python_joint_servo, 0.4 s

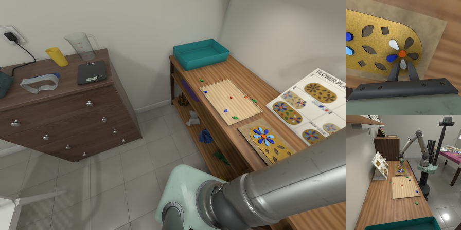R joints 31 24 -22 124 15 35 -37, 302 -317 29, 0 0 -100, -46 -89 0, 24. Torso joints 420. Base. Camera -1 177 640, 52 21 -82, 38 -93 0
arm.servo_j([0.541, 0.411, -0.391, 2.159, 0.265, 0.615, -0.644])
arm.gripper.move(0.024)
torso.move(0.420)
base.move(0.000, 0.000, 0.000)

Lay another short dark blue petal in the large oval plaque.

arm.servo_j([0.462, 0.352, -0.418, 2.160, 0.226, 0.669, -0.534])
arm.gripper.move(0.029)
